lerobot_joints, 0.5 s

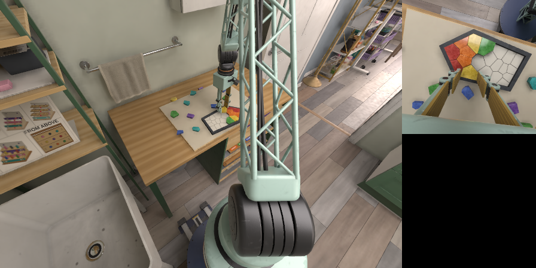R joints 36 47 108 -5 27 141, 613 -446 58, -5 -1 -100, -11 99 0, 53. Torso joints 160. Base. Camera 41 164 784, 50 -38 -77, -60 -80 0
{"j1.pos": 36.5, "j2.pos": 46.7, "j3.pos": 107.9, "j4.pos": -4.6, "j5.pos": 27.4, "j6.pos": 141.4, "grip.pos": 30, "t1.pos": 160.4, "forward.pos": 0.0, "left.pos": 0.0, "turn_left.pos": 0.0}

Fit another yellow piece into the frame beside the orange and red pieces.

{"j1.pos": 36.5, "j2.pos": 46.9, "j3.pos": 107.6, "j4.pos": -4.5, "j5.pos": 27.7, "j6.pos": 141.1, "grip.pos": 39, "t1.pos": 160.4, "forward.pos": 0.0, "left.pos": 0.0, "turn_left.pos": 0.0}
